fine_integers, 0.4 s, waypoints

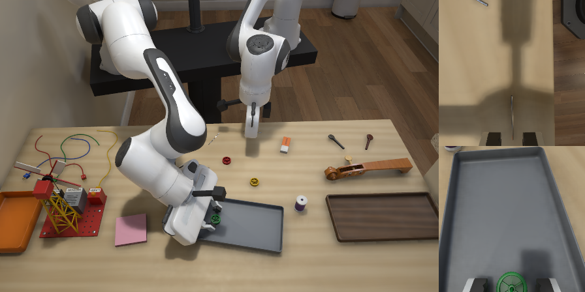R 888 -148 21, 36 63 -68, 87 -49 0, 40. L 607 38 39, 0 -1 -100, -94 35 0, 18. Camera 1274 -221 738, -64 15 -75, 23 97 -1
88787,-14824,2095,-22157,-12931,-9656,3994,60656,3818,3907,17879,-25764,39,1781

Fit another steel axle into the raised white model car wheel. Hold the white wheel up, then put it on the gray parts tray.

88451,-15358,2804,-22156,-12928,-9658,3995,60654,3808,3910,17886,-25767,60,1781
